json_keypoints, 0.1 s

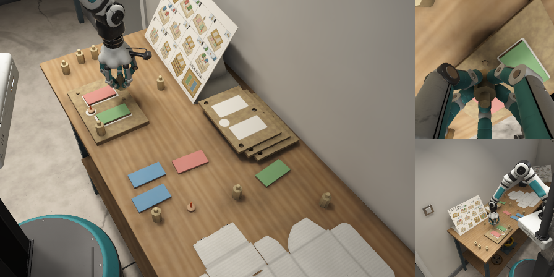R 419 301 100, 0 0 -100, -96 -29 0, 21, tips 0 -19 146, 18 -6 146, 11 15 146, -11 15 147, -18 -6 146. Base. Camera 492 -687 984, 14 62 -77, 98 -18 4
{"arm": {"points": [419.2, 301.4, 219.7, 438.9, 307.4, 99.7, 399.3, 295.3, 99.7], "thumb": [0.0, -18.6, 146.0], "index": [17.9, -5.8, 145.9], "middle": [11.3, 15.1, 146.5], "ring": [-10.9, 15.1, 146.6], "little": [-17.6, -5.8, 146.1]}, "base": [0.0, 0.0, 0.000]}

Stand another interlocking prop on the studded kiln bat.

{"arm": {"points": [417.9, 301.6, 203.3, 430.5, 305.7, 83.3, 404.9, 297.2, 83.3], "thumb": [0.0, -8.3, 140.3], "index": [3.6, -1.2, 137.4], "middle": [2.3, 3.1, 139.1], "ring": [-1.1, 2.0, 137.8], "little": [-3.0, -0.8, 137.5]}}
